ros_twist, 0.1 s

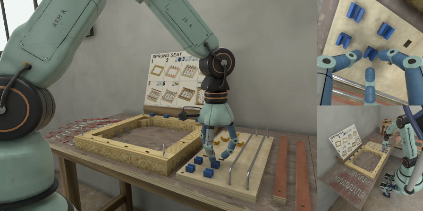R 319 -287 40, 0 0 -100, 100 -1 0, 30, tips 0 -23 147, 20 12 147, -20 12 146. Base. Camera -200 -458 283, 81 56 -18, 56 -83 -4

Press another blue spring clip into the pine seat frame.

twist: {linear: {x: 0.004, y: 0.003, z: -0.030}, angular: {x: 0.00, y: 0.00, z: 0.00}}
gripper: {position: 0.031}
thumb: {thumb_x: 0.000, thumb_y: 0.000, thumb_z: 0.000}
index: {index_x: 0.000, index_y: 0.000, index_z: 0.000}
middle: {middle_x: 0.000, middle_y: 0.000, middle_z: 0.000}
cmd_vel: {linear: {x: 0.000, y: 0.000}, angular: {z: 0.00}}
